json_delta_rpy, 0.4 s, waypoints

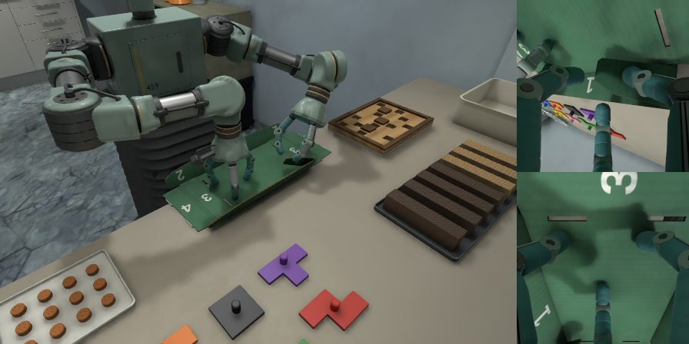R 453 0 838, 0 1 -100, -91 41 1, 75, tips 0 -45 147, 40 23 146, -39 23 147. L 490 167 880, 14 -57 -81, -5 81 -58, 44, tips 0 31 147, 26 -15 146, -26 -15 146. Base. Camera 1007 -314 1364, -64 46 -61, 59 81 -1

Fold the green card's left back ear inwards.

{"right": {"position": {"x": -0.6, "y": -0.2, "z": -8.8}, "rotation": {"roll": -0.3, "pitch": -0.5, "yaw": -0.7}, "grip": 0.55, "thumb": {"thumb_x": 0.0, "thumb_y": -1.4, "thumb_z": 0.3}, "index": {"index_x": 0.7, "index_y": 1.3, "index_z": 0.9}, "middle": {"middle_x": -2.5, "middle_y": 2.0, "middle_z": 1.0}}, "left": {"position": {"x": -75.2, "y": 22.3, "z": 43.9}, "rotation": {"roll": -0.8, "pitch": 5.2, "yaw": -1.8}, "thumb": {"thumb_x": 0.0, "thumb_y": -1.8, "thumb_z": 0.1}, "index": {"index_x": 0.4, "index_y": -0.1, "index_z": 0.1}, "middle": {"middle_x": -0.3, "middle_y": -0.2, "middle_z": 0.1}}, "base": {"forward": 0.3, "left": 0.6, "turn_left": 0.0}}
